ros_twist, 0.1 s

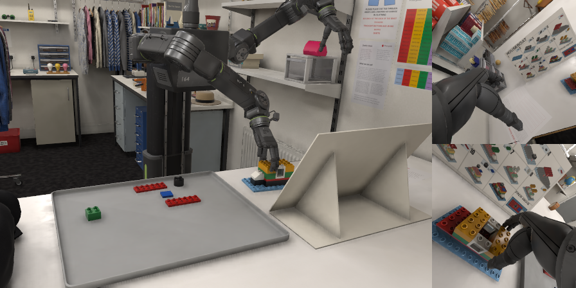R 536 -2 72, -1 0 -100, 96 -29 -1, 72, tips 12 -3 104, 20 81 105, 5 81 105, -8 34 55, -18 33 49. L 499 300 424, 0 0 -100, -100 0 0, 81, tips 13 10 103, 18 -89 104, 3 -89 105, -11 -90 102, -24 -88 86. Base. Camera 1326 -808 471, -76 58 -29, 59 81 5

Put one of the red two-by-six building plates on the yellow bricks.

right_twist: {linear: {x: 0.005, y: 0.000, z: 0.065}, angular: {x: 0.00, y: 0.00, z: 0.00}}
right_gripper: {position: 0.072}
right_thumb: {thumb_x: 0.000, thumb_y: 0.000, thumb_z: 0.000}
right_index: {index_x: 0.000, index_y: 0.000, index_z: 0.000}
right_middle: {middle_x: 0.000, middle_y: 0.000, middle_z: 0.000}
right_ring: {ring_x: 0.000, ring_y: 0.000, ring_z: 0.000}
right_little: {little_x: 0.000, little_y: 0.000, little_z: 0.000}
left_twist: {linear: {x: 0.000, y: 0.000, z: 0.000}, angular: {x: 0.00, y: 0.00, z: 0.00}}
left_gripper: {position: 0.081}
left_thumb: {thumb_x: 0.000, thumb_y: 0.000, thumb_z: 0.000}
left_index: {index_x: 0.000, index_y: 0.000, index_z: 0.000}
left_middle: {middle_x: 0.000, middle_y: 0.000, middle_z: 0.000}
left_ring: {ring_x: 0.000, ring_y: 0.000, ring_z: 0.000}
left_little: {little_x: 0.000, little_y: 0.000, little_z: 0.000}
cmd_vel: {linear: {x: 0.000, y: 0.000}, angular: {z: 0.00}}
